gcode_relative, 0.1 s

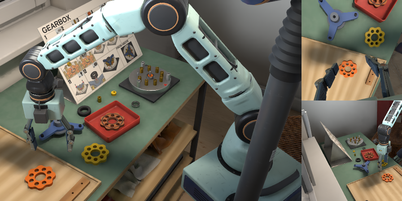R 419 383 97, 0 0 -100, -63 -78 0, 91. Base. Camera -346 660 903, 59 -50 -63, -62 -78 4

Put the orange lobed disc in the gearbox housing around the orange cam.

G91 G1 X-4.3 Y13.5 Z-13.0 A0.0 B0.0 C-3.0 S91.4
